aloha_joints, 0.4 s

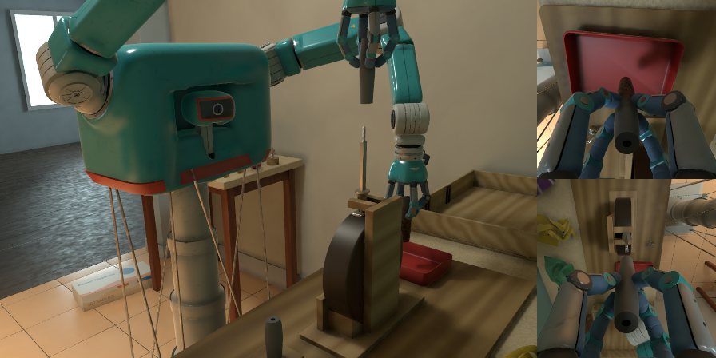R joints 132 18 -109 51 -36 91 98, 478 14 488, -1 0 -100, -65 76 0, 19, tips 0 -16 122, 16 0 121, 0 16 121, -16 0 122. L joints 101 51 -125 100 -75 45 99, 458 253 147, 1 0 -100, 73 68 1, 19, tips 0 16 121, 16 0 121, 0 -16 121, -16 0 121. Torso joints 540. Base. Camera 836 -669 500, -63 73 -26, 77 64 -4
[1.764, 0.886, -2.183, 1.745, -1.307, 0.784, 1.731, 0.15, 0.000, 0.016, 0.121, 0.016, 0.000, 0.121, 0.000, -0.016, 0.121, -0.016, 0.000, 0.121, 2.299, 0.320, -1.903, 0.884, -0.622, 1.591, 1.717, 0.15, 0.000, -0.016, 0.122, 0.016, 0.000, 0.121, 0.000, 0.016, 0.121, -0.016, 0.000, 0.122, 0.540, 0.000, 0.000, 0.000]

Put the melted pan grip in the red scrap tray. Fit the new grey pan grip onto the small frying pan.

[1.758, 0.880, -2.187, 1.741, -1.312, 0.776, 1.735, 0.03, 0.000, -0.002, 0.110, -0.010, 0.000, 0.104, 0.000, 0.010, 0.104, 0.010, 0.000, 0.104, 2.299, 0.320, -1.903, 0.882, -0.623, 1.592, 1.714, 0.03, 0.000, 0.000, 0.113, -0.006, 0.000, 0.108, 0.000, -0.007, 0.107, 0.008, 0.000, 0.107, 0.539, 0.000, 0.000, 0.000]
